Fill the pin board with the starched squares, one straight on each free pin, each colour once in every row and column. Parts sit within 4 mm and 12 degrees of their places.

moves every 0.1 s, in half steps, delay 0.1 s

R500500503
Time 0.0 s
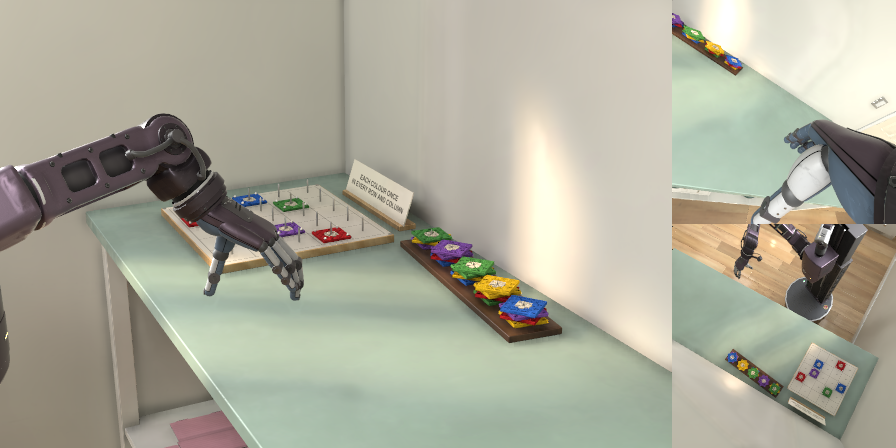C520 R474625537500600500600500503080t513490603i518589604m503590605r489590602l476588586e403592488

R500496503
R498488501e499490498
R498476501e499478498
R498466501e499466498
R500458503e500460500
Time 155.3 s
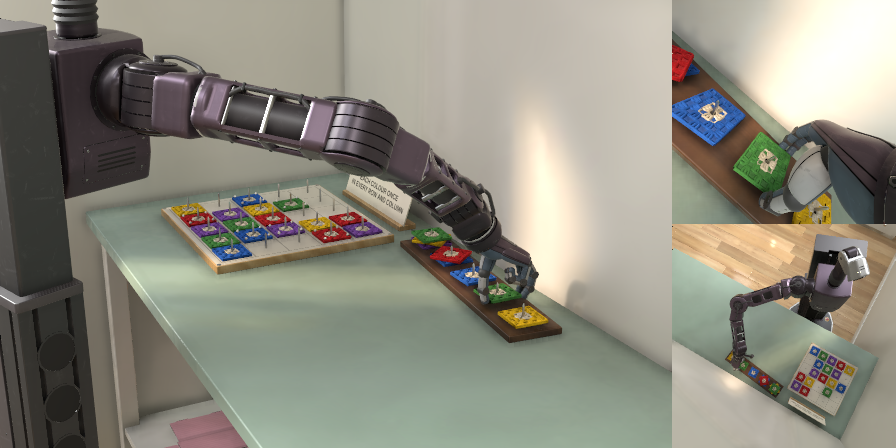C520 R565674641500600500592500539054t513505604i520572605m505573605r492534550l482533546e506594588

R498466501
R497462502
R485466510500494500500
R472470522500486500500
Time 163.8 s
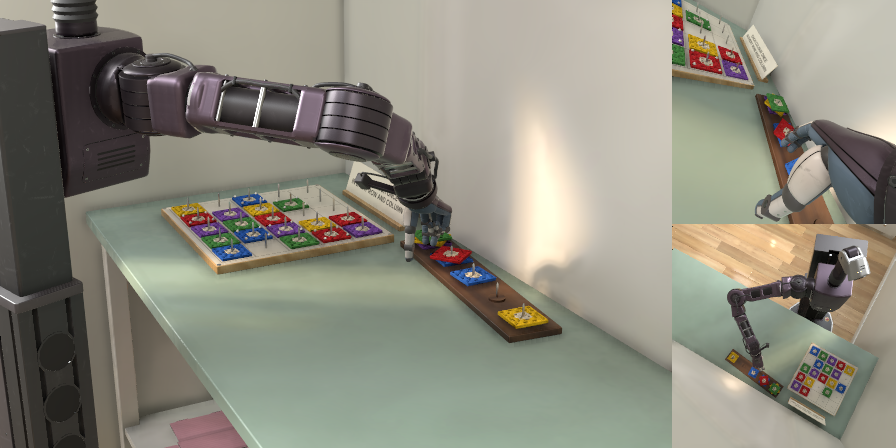C520 R537662657497600502554500584069t513498604i520580605m506580605r492533556l482532550e503589580

R570498426499540498500
R572498425498540497500
R573500426498540497500
R572502425499540498500
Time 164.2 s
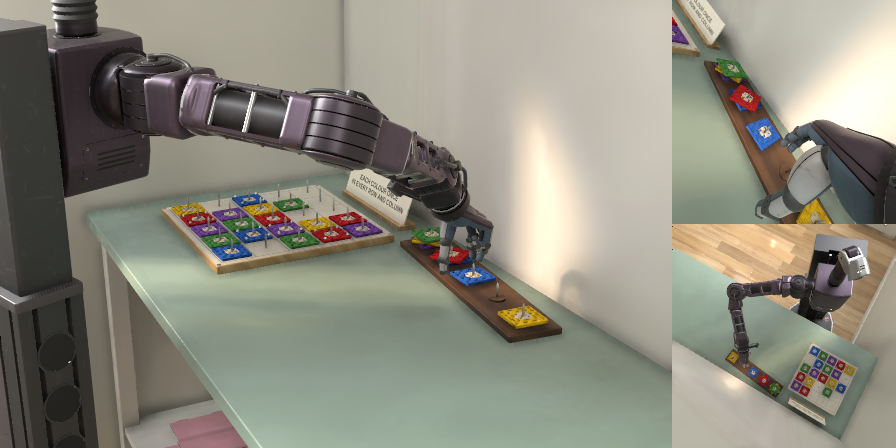C520 R552662641499600501575500566069t513498604i520580605m506580605r492533556l482532550e500589576

R571504428499540498500
R564508435499536498500
R556510444496532498500
R540512457496524498500
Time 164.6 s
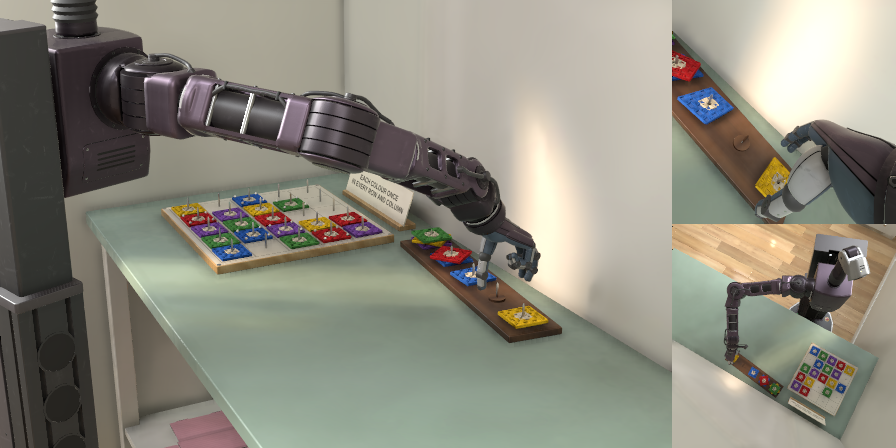C520 R566664626499600501591500542069t513498604i520580605m506580605r492533556l482532550e500590576

R528512470499516498500e509498513
R516510484500510500500
R508506494
R500506497499502498500
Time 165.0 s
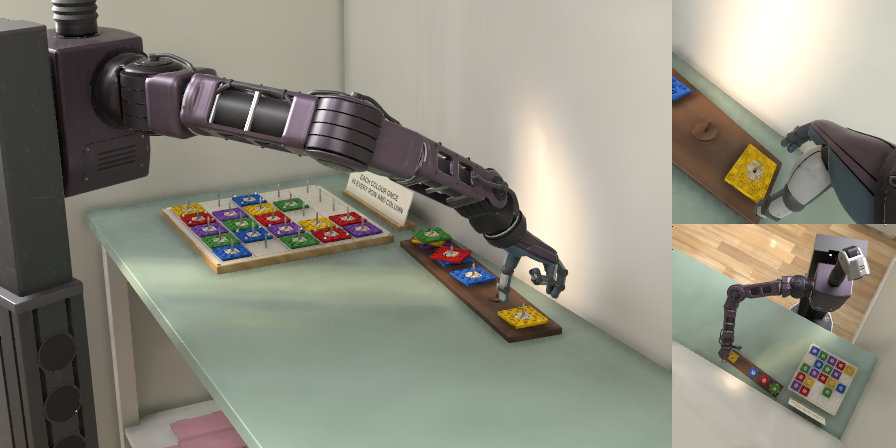C520 R572666620499600500595500532069t513498604i520580605m506580605r492533556l482532550e502590579

hold
hold
hold
hold
hold
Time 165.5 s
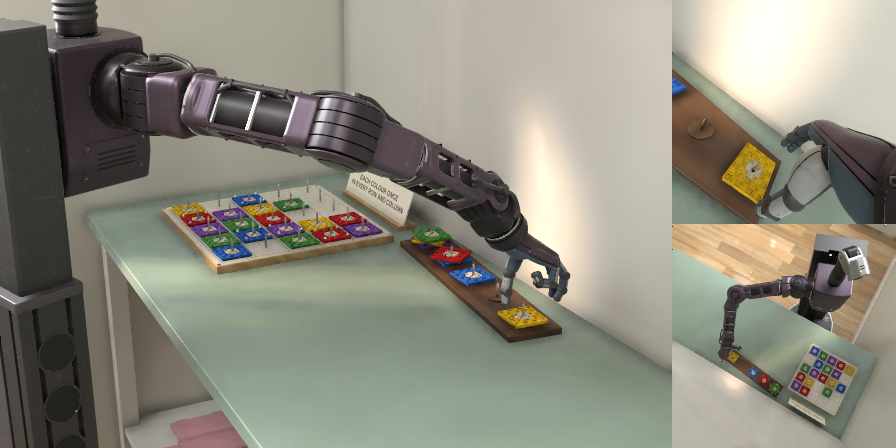C520 R572667620500600500595500532069t513498604i520580605m506580605r492533556l482532550e502590579

hold
R497498502
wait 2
R498498501
R498500501500498500500
R498502501500494500500
R498508501500488500500
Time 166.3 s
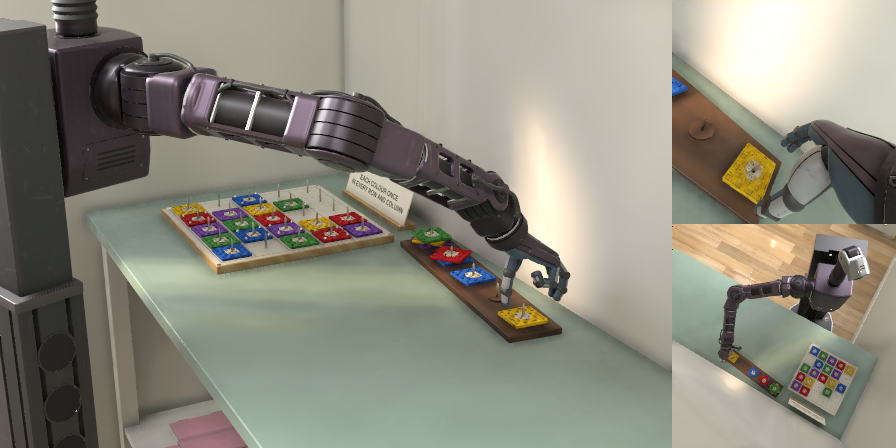C520 R572667620500600500594500534069t513498604i520580605m506580605r492533556l482532550e502590579

R498518501
R498528501
R498532501
R498532501
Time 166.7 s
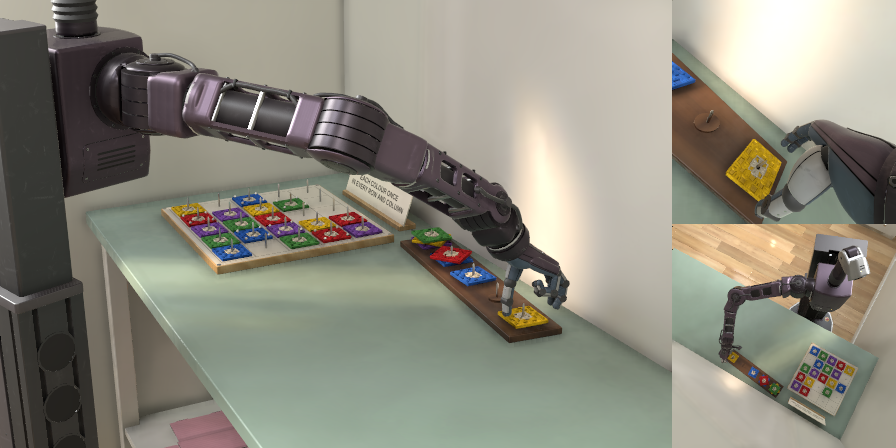C520 R572672620500600500593500537069t513498604i520580605m506580605r492533556l482532550e503592581

R498522501
R496514501
hold
hold
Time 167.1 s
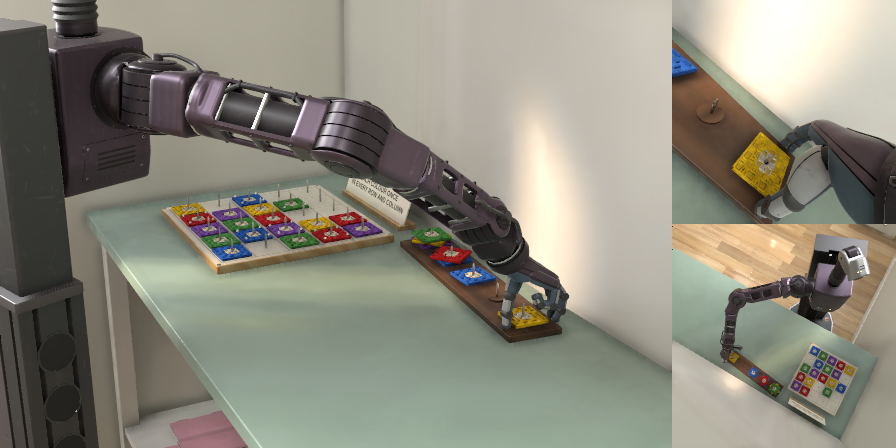C520 R572676620500600500593500537069t513498604i520580605m506580605r492533556l482532550e504593583

hold
R498498501t500506500i500495500m500495500
hold
Rt500506500i500495500m500495500
Rt500506500i500495500m500495500
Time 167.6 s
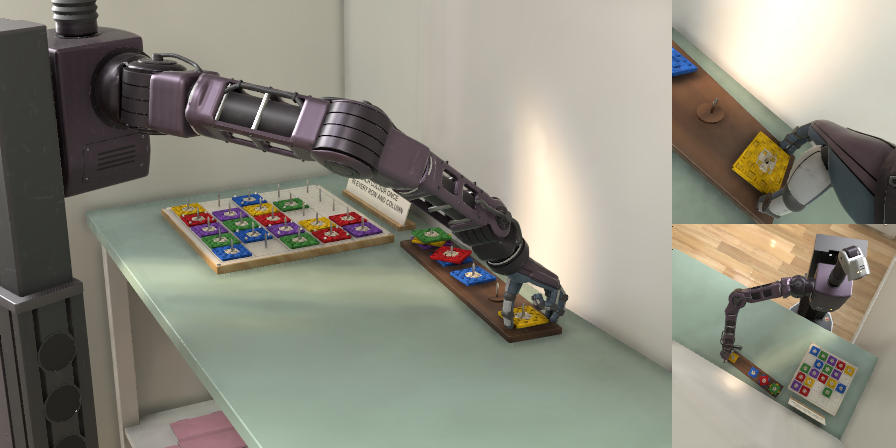C520 R572676620500600500593500537059t513504604i520575605m506576605r492533556l482532550e504593583

Rt500506500i500495500m500495500
Rt500501500i500495500m500495500
Rt500504500i500499500m500499500l500501499
Rt500508500i500498500m500498499r500500498l500500498
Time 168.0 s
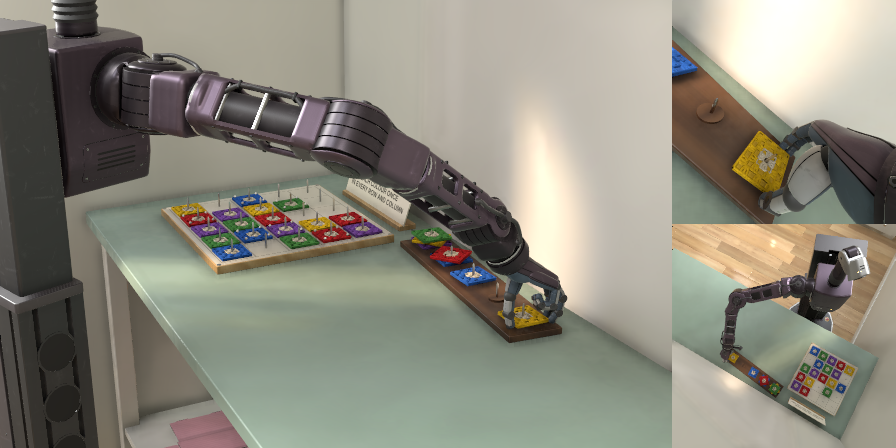C520 R572676620500600500593500537055t513504604i520572605m506573606r492533556l482532550e504593583

Ri500499500
Rt500508500i500497500r500500497l500500498
Ri500496500m500496500l501500498
hold
Rr500500498l500501498
R497496502
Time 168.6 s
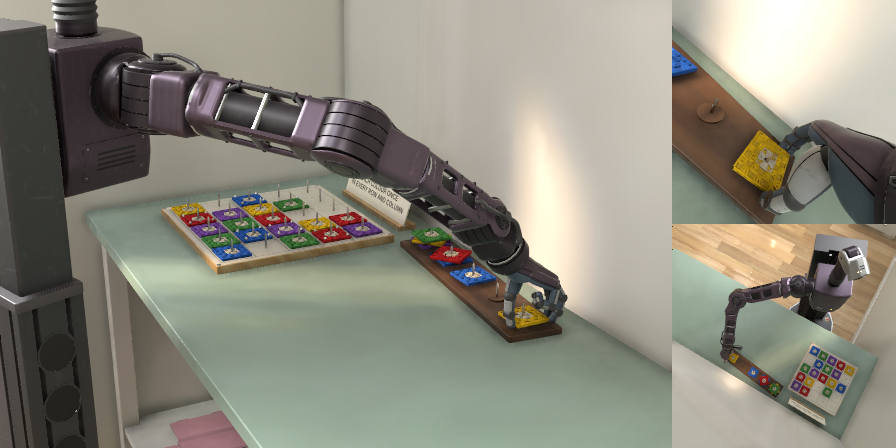C520 R572676620500600500593500537054t513506604i520573605m506573605r492533552l483533547e504593583

R497490502
R498482501
R497474500t501507500r500501499
R497468500
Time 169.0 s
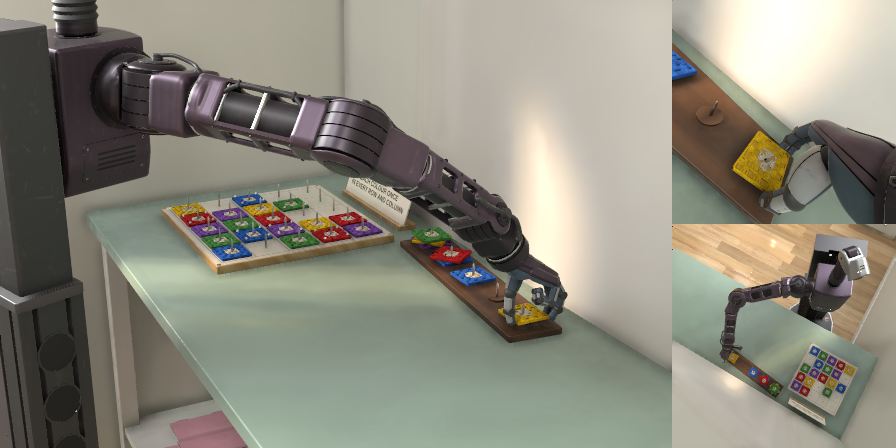C520 R572673620500600500593500537054t513506604i520573605m506573605r492533551l482534546e503592581

R496464501
R491466511
R482468530
R470472551
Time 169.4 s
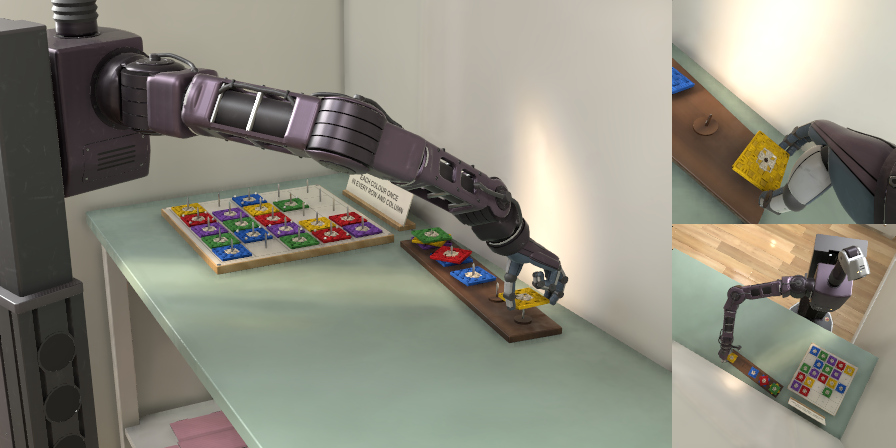C520 R572667621500600500593500537054t513506604i520573605m506573605r492534550l482534546e502590578

R458474569
R448480583501498502500
R445490595
R443498599
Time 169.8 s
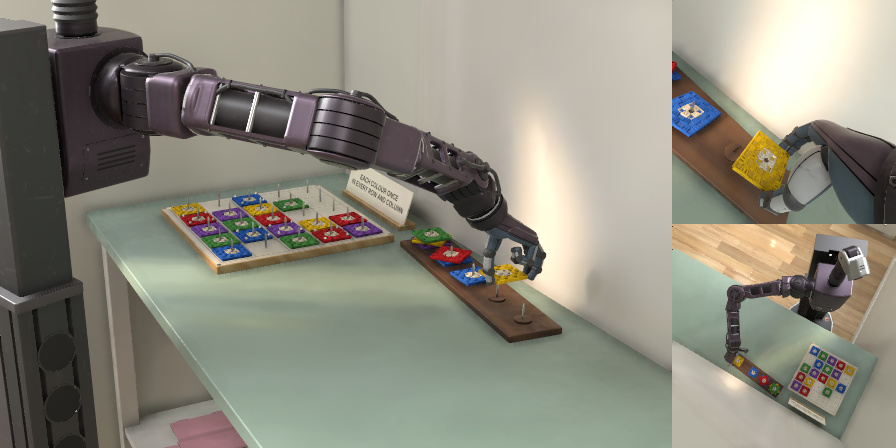C520 R563662636500600501593500538054t513506604i520573605m506573605r492534550l482534546e503590581

R441500600e522498545
R438500600e522496553
R438498600503498500500e522500558
R440498599e521504564
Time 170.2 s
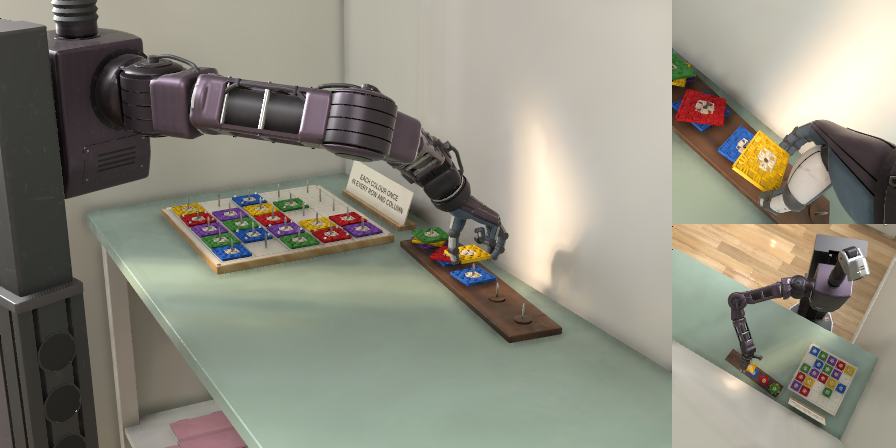C520 R551662657500600501593500538054t513506604i520573605m506573605r492534550l482534546e508590592

R440500599e519506572
R441500600e517506579
R440500599501500502500e513506584
R440500599e508506587
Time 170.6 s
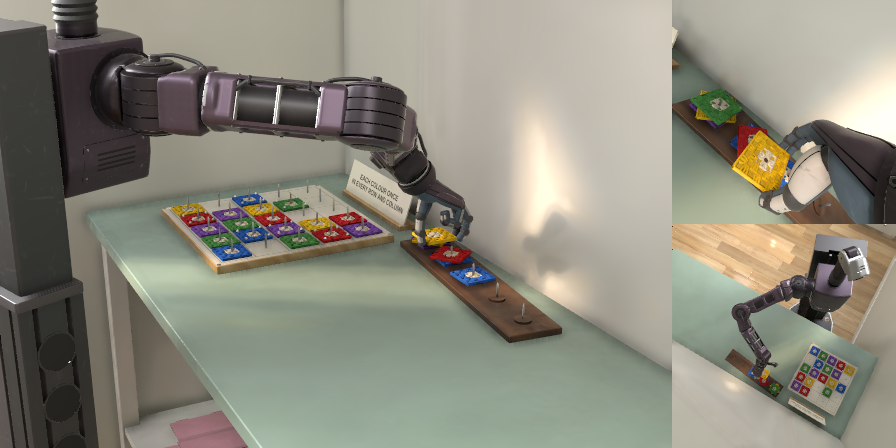C520 R539662678499600502592500539054t513506604i520573605m506573605r492534550l482534546e512591609

R440498599
R438498600
R438498600503498500500
R440498599e483508598
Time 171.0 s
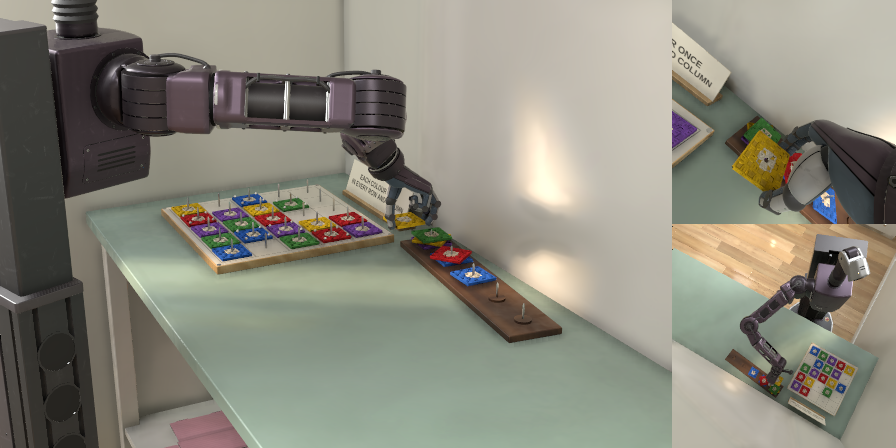C520 R527662699499600502592500539054t513506604i520573605m506573605r492534550l482534546e511593628

R440498599e476508598
R440498599e469510598
R440500599e462512593
R442500598e454514594
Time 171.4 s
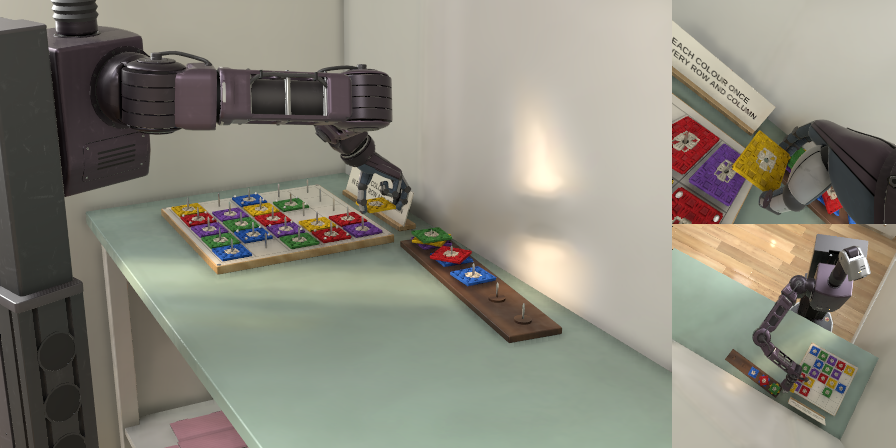C520 R515662720498600503592500539054t513506604i520573605m506573605r492534550l482534546e505595649

R440502599503498500500e447512591
R441506593
R449510580
R458512566
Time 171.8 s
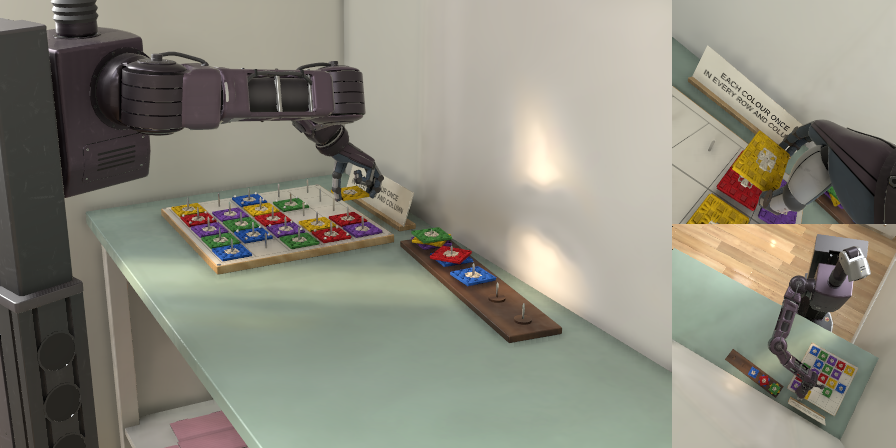C520 R504663740498600504592501540054t513506604i520573605m506573605r492534550l482534546e493599667

R469514549
R479512532
R487510516
R495506506
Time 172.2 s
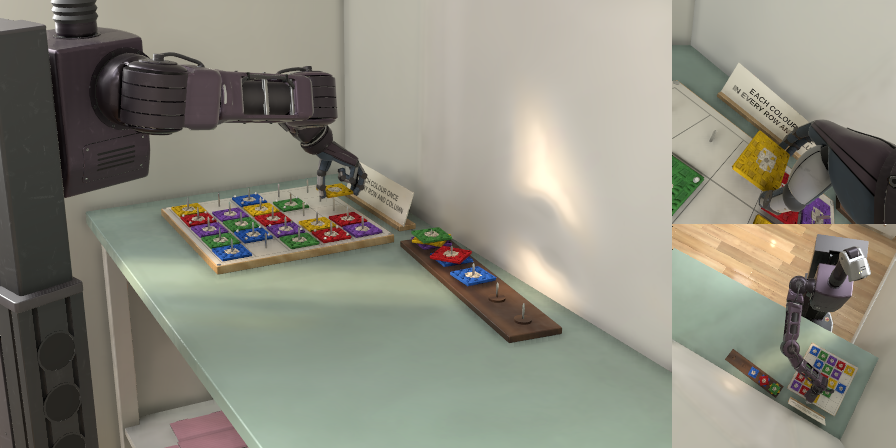C520 R498666750498600504592500540054t513506604i520573605m506573605r492534550l482534546e486602674

hold
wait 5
R499500498
hold
hold
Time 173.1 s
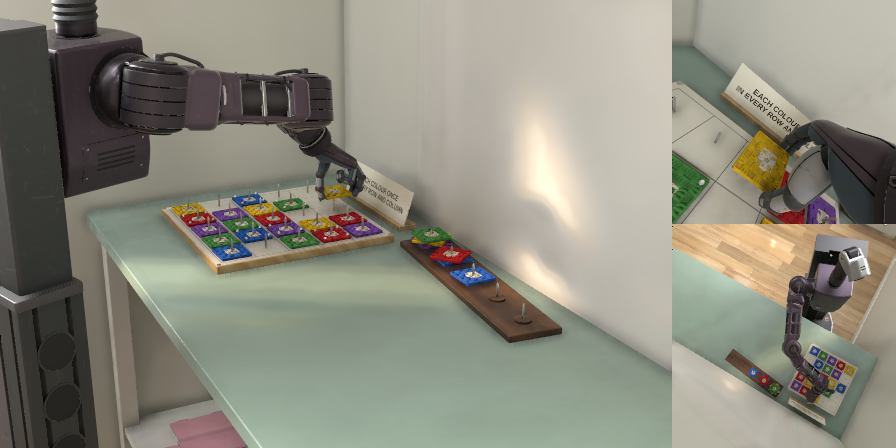C520 R498667750498600504592500540054t513506604i520573605m506573605r492534550l482534546e485602674

hold
R499498498496500498500
R498500497492500496500
R496502498
R497506500496500498500
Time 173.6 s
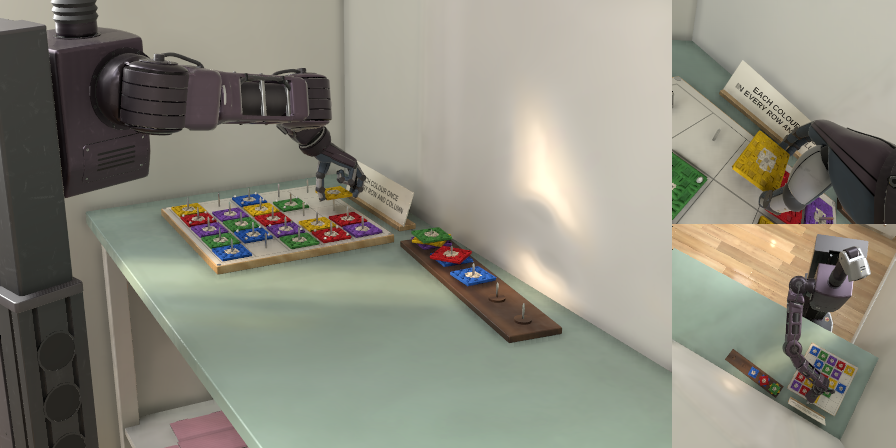C520 R498667750500600501592500540054t513506604i520573605m506573605r492534550l482534546e484603675

R500508500
R497510500
R497510500
R497508500
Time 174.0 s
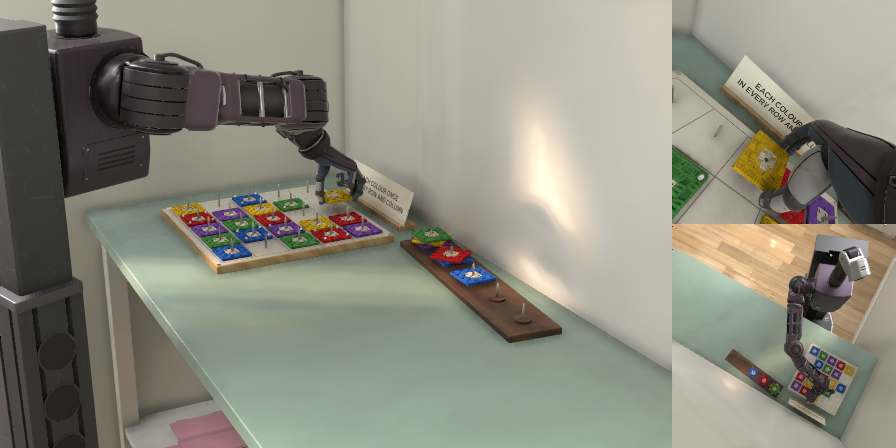C520 R498670750500600500592500540054t513506604i520573605m506573605r492534550l482534546e483604675

hold
hold
hold
R497506500
R497514500
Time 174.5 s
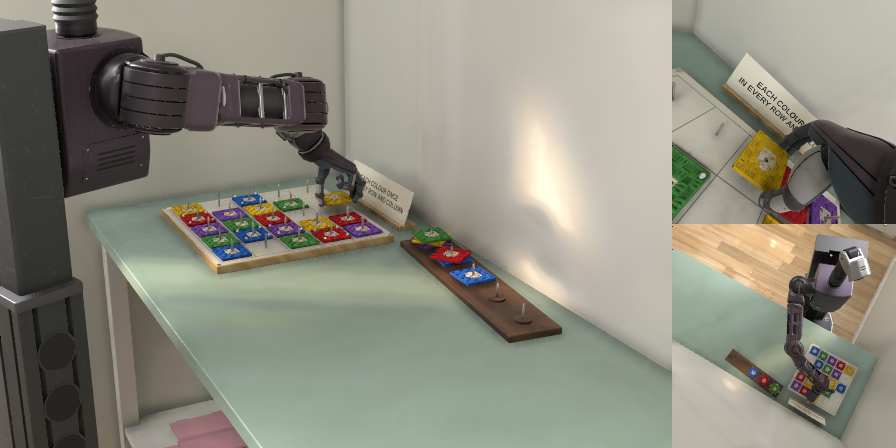C520 R498671750500600500592500540054t513506604i520573605m506573605r492534550l482534546e483605676

R497518500
R497518500
R498512501
R500508500
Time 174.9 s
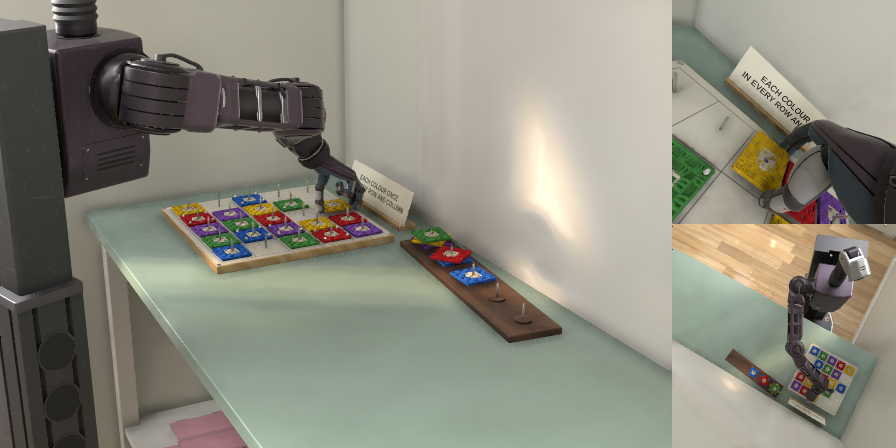C520 R498674750500600500592500540054t513506604i520573605m506573605r492534550l482534546e481607676

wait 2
R497498500
hold
Rt499505500i499497500m500498500r500501499
Rt500502500i500499500m500499500r500500499
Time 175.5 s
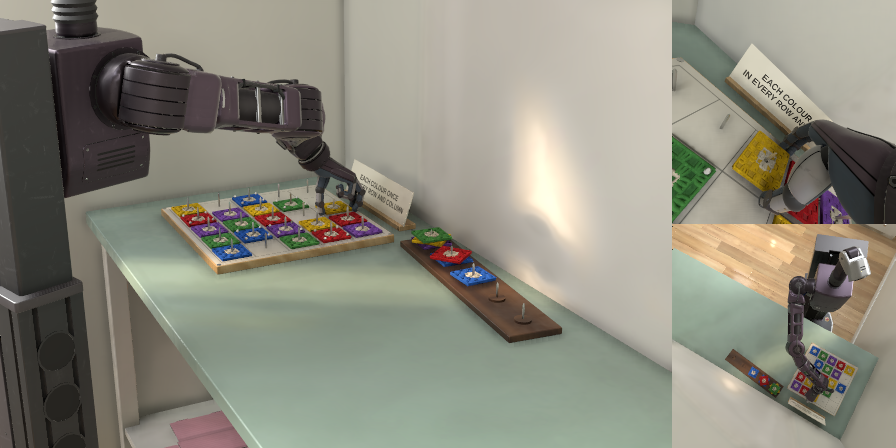C520 R498675750500600500592500540054t513506604i520573605m506573605r492534550l482534546e481607676

R497496500t500499500i500501500m500501500r500499500
R499492498t500497500i500503500m500503500r500500501
R499490498t500495500i500505500m500505500
R499484498t500493500i500507500m500507500r500500502l500500501e506484501
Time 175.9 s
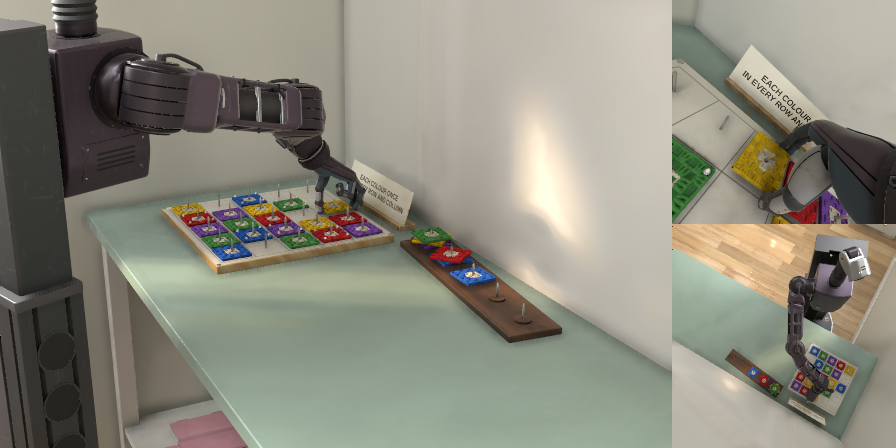C520 R498674750500600500592500540060t513503604i520576605m506576605r492534551l482534546e482607676

R498478501t500495500i500505500m500504500r500500503
R498468501t500498500i500502500l500500501
R497466500r500500502l500500501
R499470498r500500502l500500501
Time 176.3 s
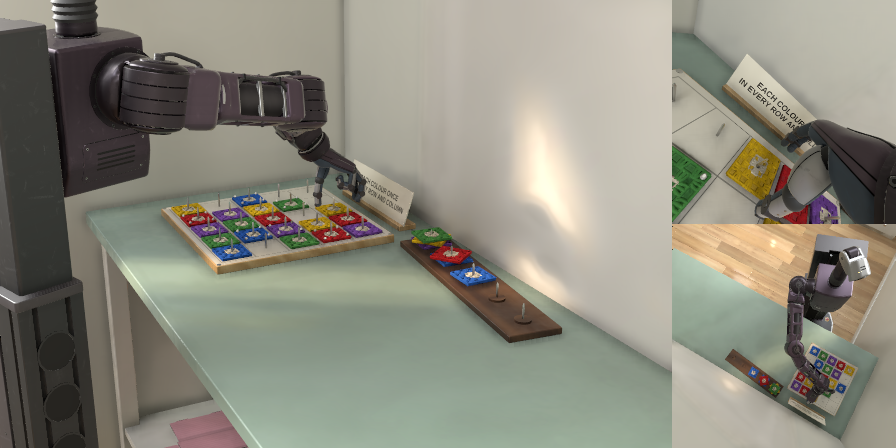C520 R498668750500600500592500540069t513498604i520580605m506580605r492534553l482534547e483602676

R500478497l500500501
R512482486l500500501
R529482472r500500501l501499503
R549484455500498500500
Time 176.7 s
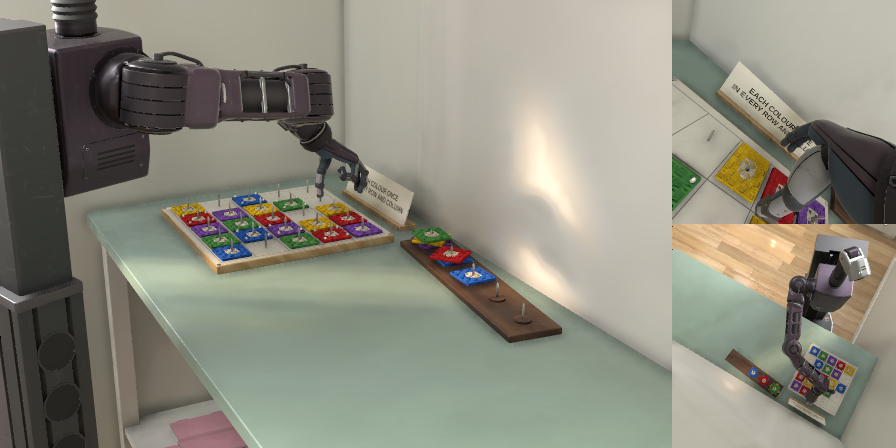C520 R501664747500600500592500540069t513498604i520580605m506580605r492534555l482533548e488600672

R562484442l500500501e557480442
R569490432e559482434
R573496426e554484428
R574500421l500500501e551488423
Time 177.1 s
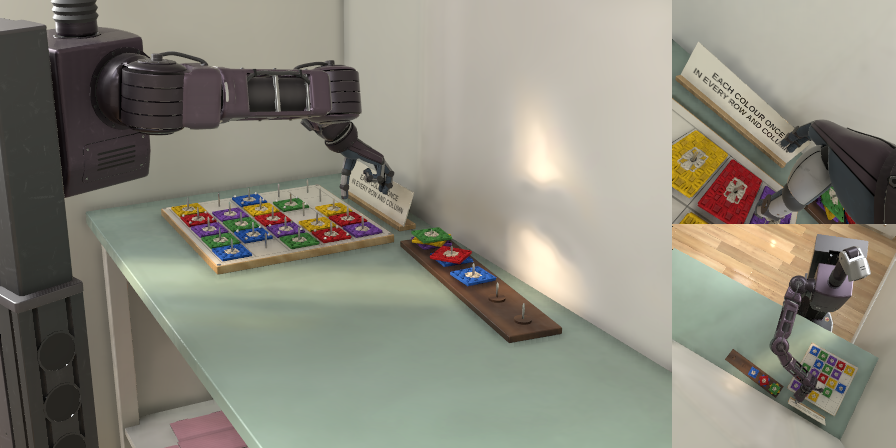C520 R515662733500600500591500541069t513498604i520580605m506580605r492534555l482533549e499597659

R570498419500498500500e546488416
R568498416e541492420
R566498417e533492415
R562500415e528492414
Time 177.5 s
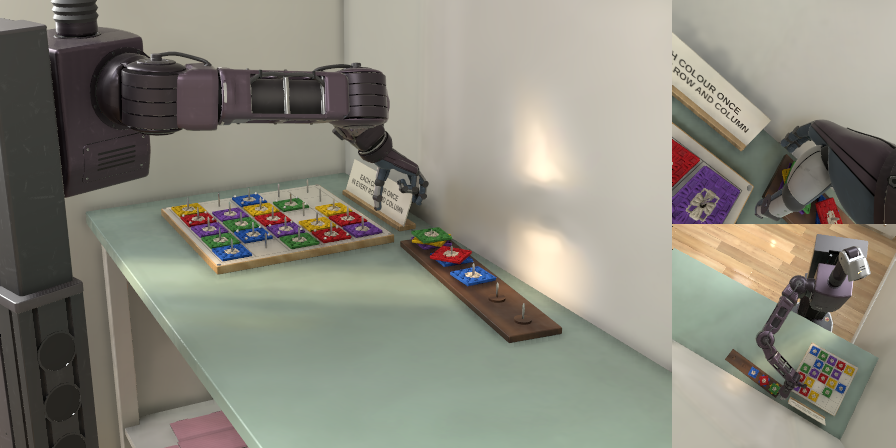C520 R530662716500600500591500542069t513498604i520580605m506580605r492534555l482533550e508595642

R558498412500498500500e523490415
R557500408e519492416
R556498406e513492415
R552498407e507492417
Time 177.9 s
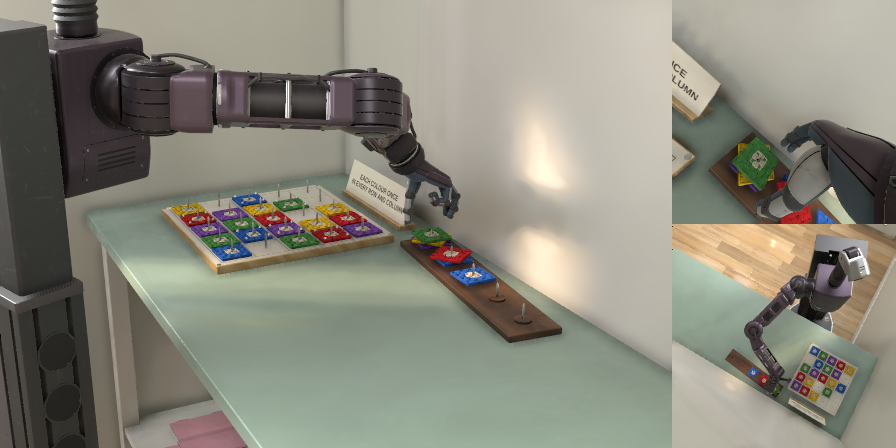C520 R543662697500600501591500542069t513498604i520580605m506580605r492534555l482533550e512593624

R548498405e503494417
R546500402500498500500e498494418
R542504404
R537508413
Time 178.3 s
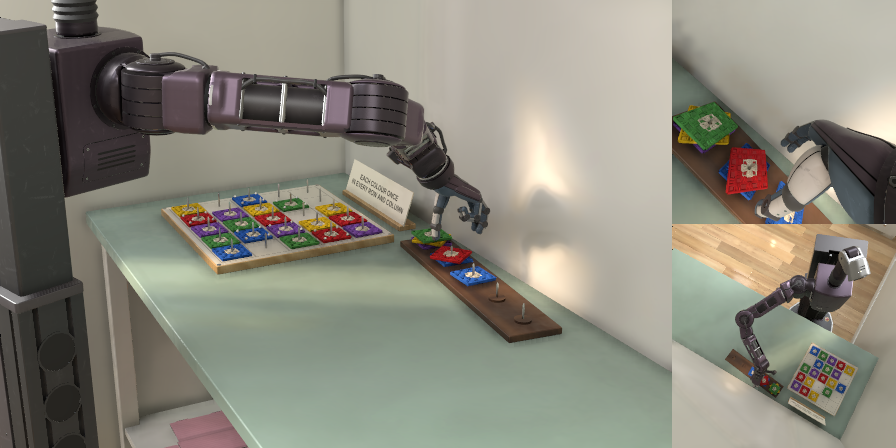C520 R552662677500600501590500543069t513498604i520580605m506580605r492534555l482533550e511591607

R531512422
R521512439
R513512459
R507510475
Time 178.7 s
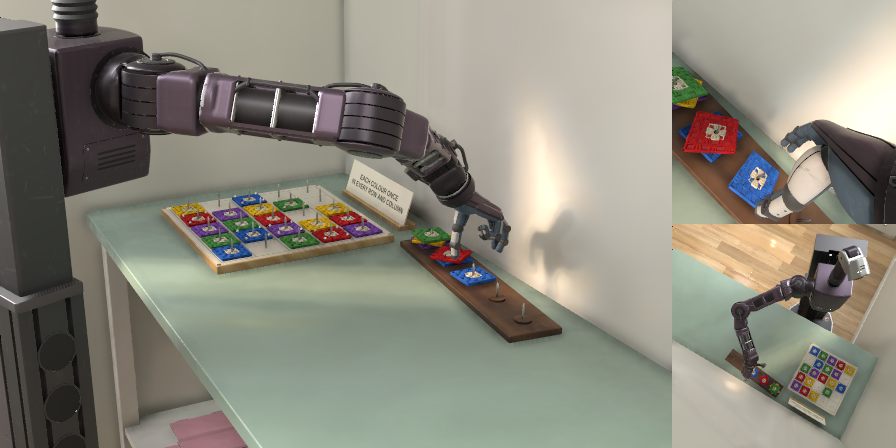C520 R558665663500600501590500543069t513498604i520580605m506580605r492534555l482533550e509592598

R504508488
hold
hold
R498500501499498498500
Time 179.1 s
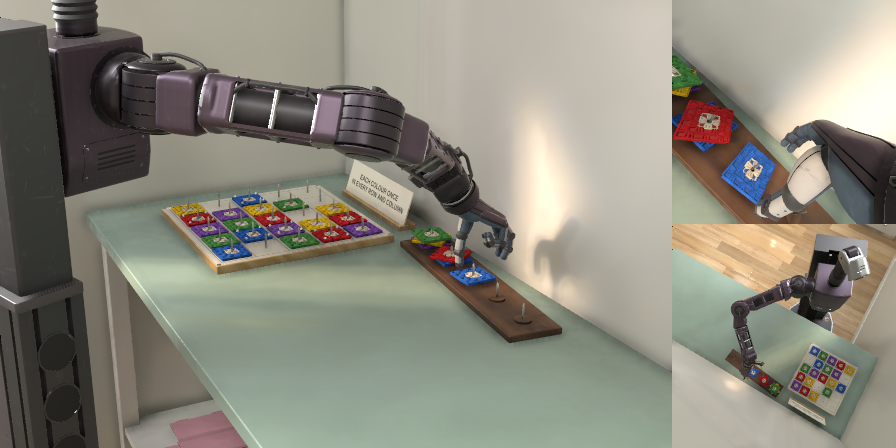C520 R558666662500600501590500543069t513498604i520580605m506580605r492534555l482533550e509593597

hold
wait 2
R496498501
R496506501
R498520501500502500500
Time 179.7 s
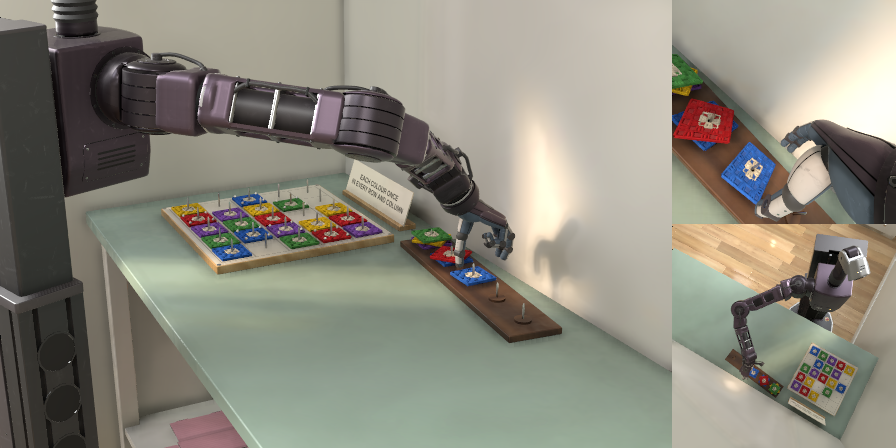C520 R558667662500600500590500544069t513498604i520580605m506580605r492534555l482533550e509593597

R498534501
R497538502
R497532500
R497520500
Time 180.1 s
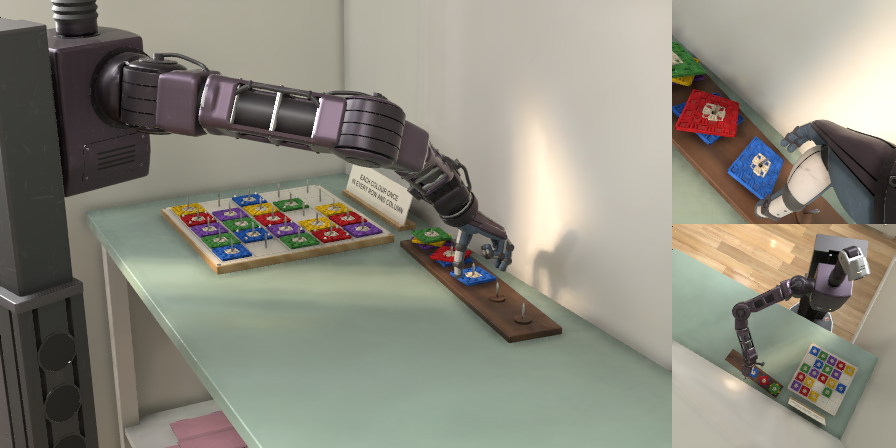C520 R558674662500600500590500543069t513498604i520580605m506580605r492534555l482533550e509596600

R498508501
hold
hold
R497498500
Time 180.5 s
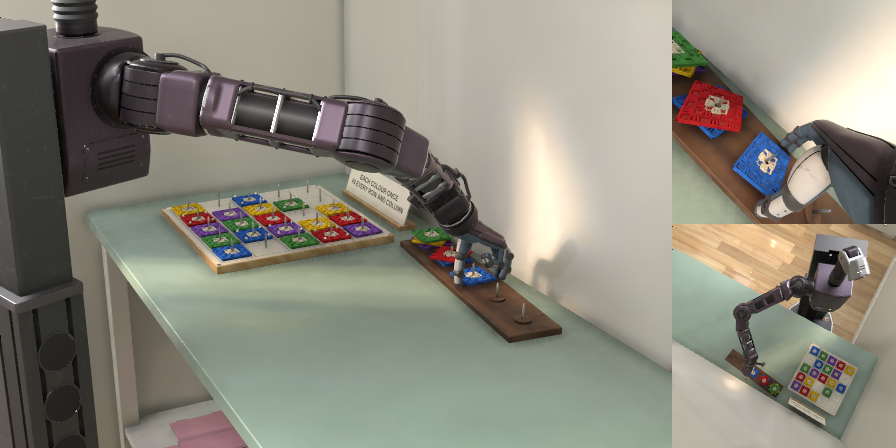C520 R558676662500600500590500543069t513498604i520580605m506580605r492534555l482533550e510597600

hold
Rt500506500i500495500m500495500
hold
Ri500495500m500495500
Rt500505500i500495500m500495500
Rt500505500i500495500m500495500
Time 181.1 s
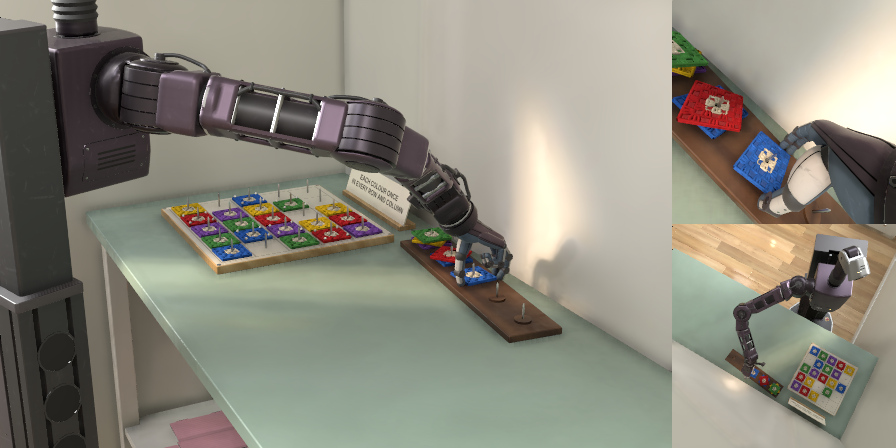C520 R558676662500600500590500543057t513504604i520574605m506574605r492534555l482533550e509597600

Rt500505500i500495500m500495500
Rt500503500i500499500m500499500l501500499
Rt500507500i500498500m500498499r500500498l501500498
hold
Rt500508500i500496500m499497499r500500497l500500498
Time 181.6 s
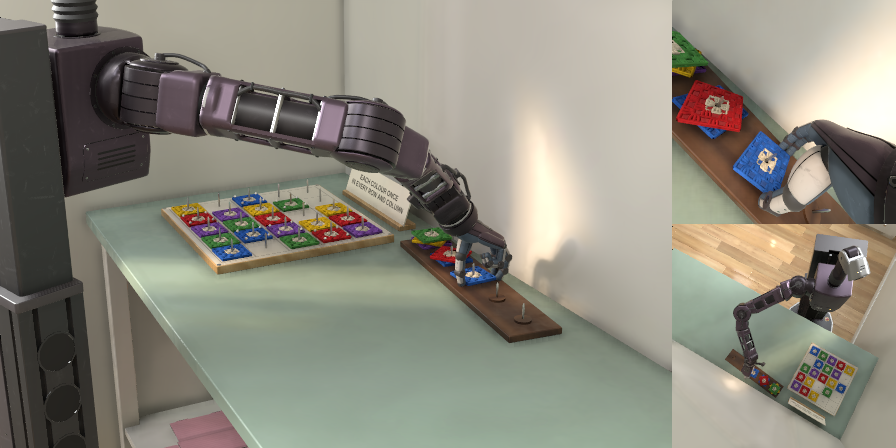C520 R558676662500600500590500543055t513505604i520573605m506573605r492534554l482533549e509597600

Rl500500498
hold
Rm500497500r500500498l500500498
R497496500
R497490500
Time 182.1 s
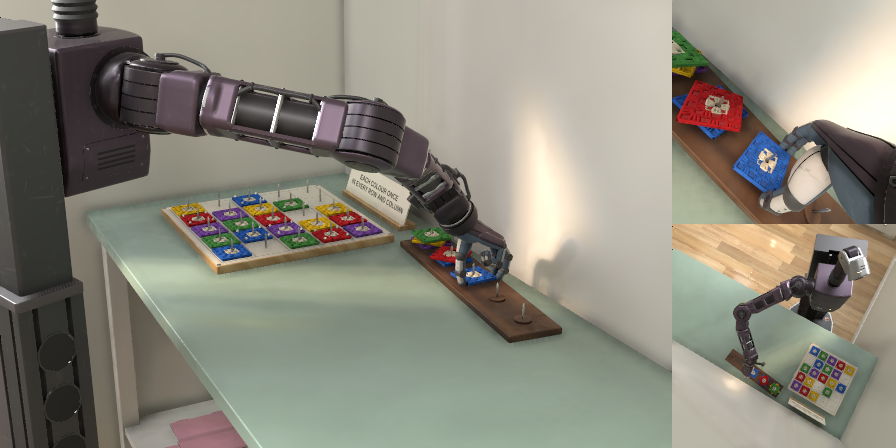C520 R558676662500600500590500543054t513506604i520573605m505573605r492534551l482533546e509597600

R498482501e503486500
R498474501i499496500r500501499l500501499
R498468501
R497464500
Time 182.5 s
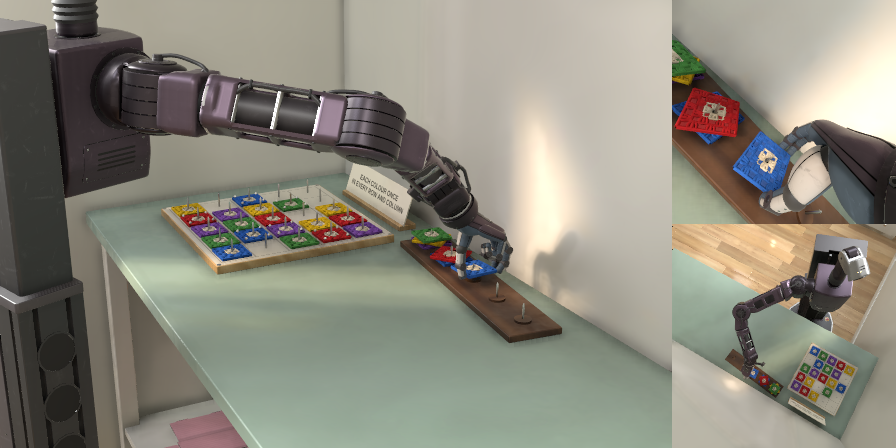C520 R558671662500600500590500543054t513506604i520573605m505573605r492535550l482534545e510594599

R491466501500504500500
R479470508500512500500
R463474517498520501500
R447474525500528500500
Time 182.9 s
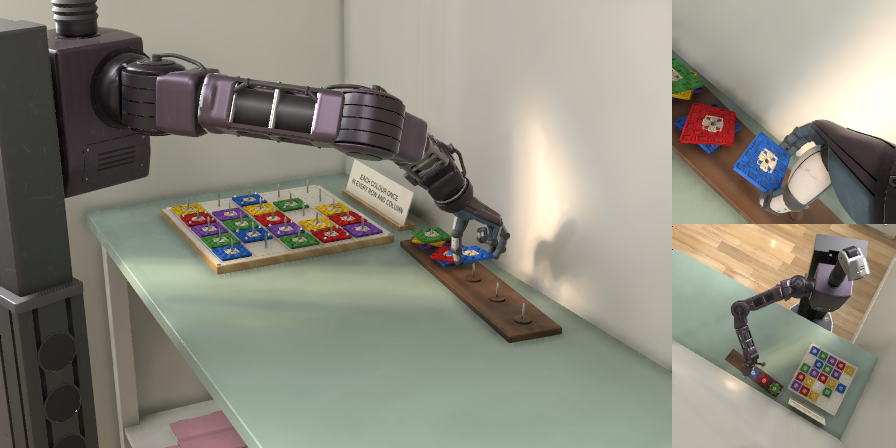C520 R554665663500600500593500536054t513506604i520573605m505573605r492535550l482534545e509592598

R439482528500532500500
R440494525500532500500
R451504520500528500500
R461506518500522500500
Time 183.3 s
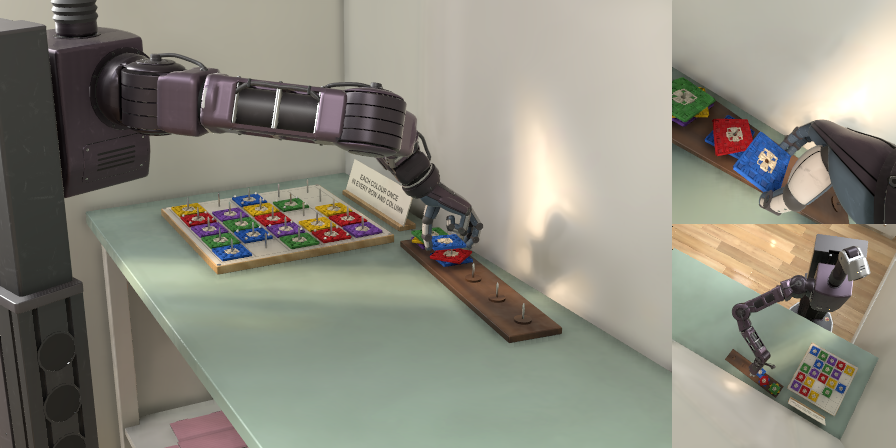C520 R543663669500600500599500514054t513506604i520573605m505573605r492535550l482534545e510593602

R474506511500514500500e503502522
R485506506e502500513
R492504503498502501500e501500504
Re501500504
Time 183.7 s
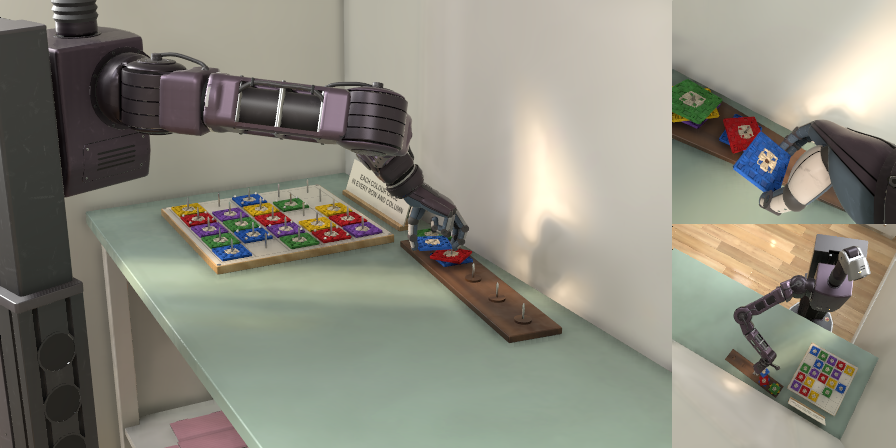C520 R539664670500600500600500508054t513506604i520573605m505573605r492535550l482534545e511593606

hold
hold
hold
B501503503
B505512512
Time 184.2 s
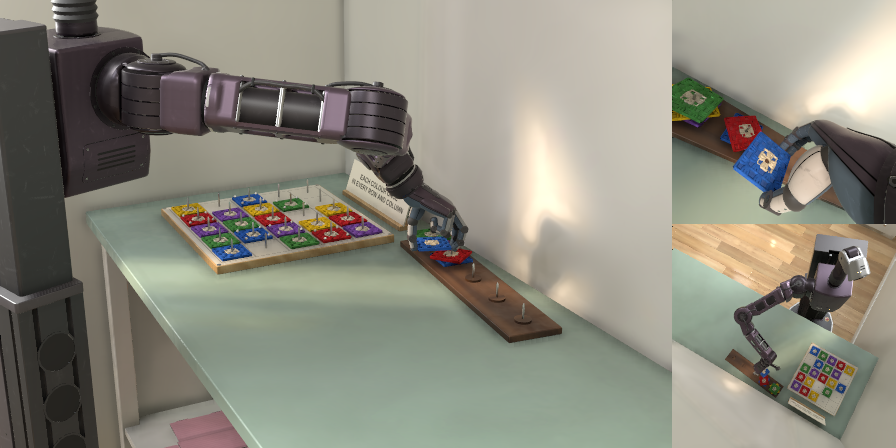C520 R539664670500600500600500508054t513506604i520573605m505573605r492535550l482534545e511593606

B511524524
B517537536
B521547546
B523554553
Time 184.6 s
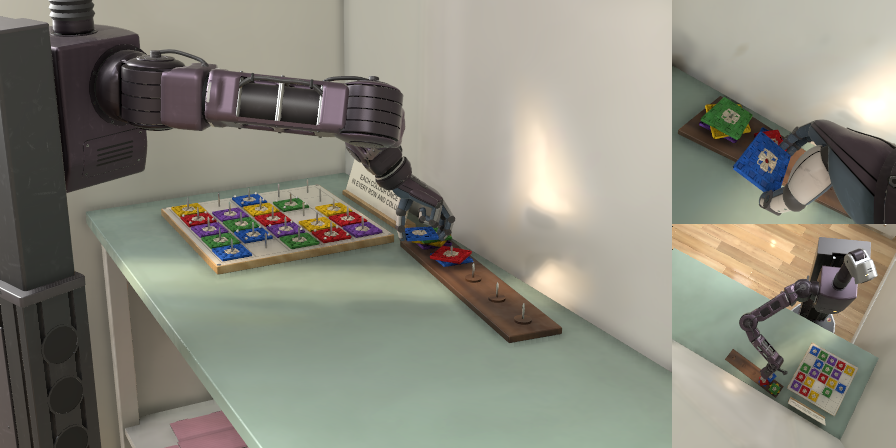C520 R532664693500600500599500516054t513506604i520573605m505573605r492535550l482534545e507593632

B525558557
B525559557
B523555553
B520548547
